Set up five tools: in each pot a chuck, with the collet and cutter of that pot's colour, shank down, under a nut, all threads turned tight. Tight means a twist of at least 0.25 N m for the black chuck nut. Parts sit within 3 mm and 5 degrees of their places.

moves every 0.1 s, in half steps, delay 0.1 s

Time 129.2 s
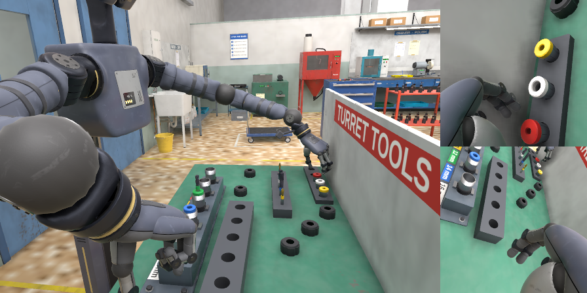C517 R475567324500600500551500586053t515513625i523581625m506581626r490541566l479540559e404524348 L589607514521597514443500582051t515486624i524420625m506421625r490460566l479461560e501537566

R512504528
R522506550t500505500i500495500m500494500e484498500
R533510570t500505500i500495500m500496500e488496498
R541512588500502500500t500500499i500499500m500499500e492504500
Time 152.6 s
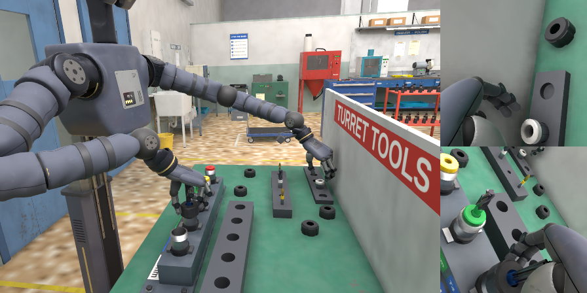C517 R474594421500600500591500542042t514513624i523571625m506570625r490543556l478542551e394544355 L586607498521597515444500583051t515486625i523420625m507420625r490460566l478461559e503538558

hold
Rt503512499i499494499m500495499 L500510500t500495500i500505500m500505500
R498496502t499500500i500499500m500499500 L502520498
R498494502t500498500i500501500m500501500 L502528498t500495500i500505500m500505500
Rt500497500i500503500m500503500 L500528500t500496500i500505500m500505500
R500494500t501497500i500504500m500504500 L500524502t500496500i500505500m500505500
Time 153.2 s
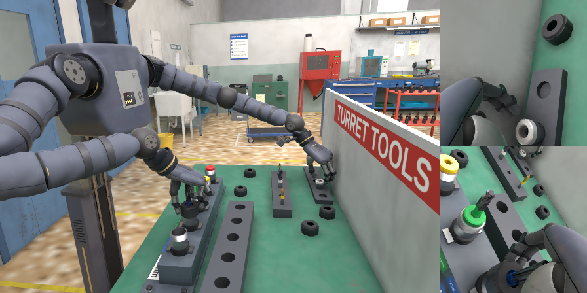C517 R474593421500600500591499542046t513511624i523572626m506572626r490543556l478542551e394544355 L587610497521597514444500583042t515482625i523425625m507425625r490460566l478461559e503540555

R500490500t501494500i500510500m500511500r500499502l500499501 L500514500t500496500i500505500m500505500
R500476500t501497500i500509500m500510500r500498504l500498504 L500506498t500495500i500505500m500505500
R500460500t501501500i500507500r500499503l500499503 L500502500t500495500i500505500m500505500
R502440498r500499506l501499505 Lt500495500i500505500m500505500
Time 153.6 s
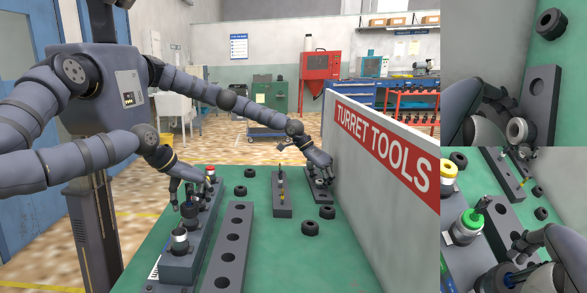C517 R474590421501600500591499542060t514506625i523581626m506581626r490542558l478541552e395543354 L587614498521597514444500583032t515477625i523431625m507431625r490460566l478461559e502542554

R506424496 Lt500501500i500501500m500506500
R526430488r500499505l501499504 Lt501492498i500503499m500503498
R548448478l500500502 L500500500t501484496i499507498m499506497r500500497l501499498
R568470469l500500502 Lt501483496i499506498l501499497
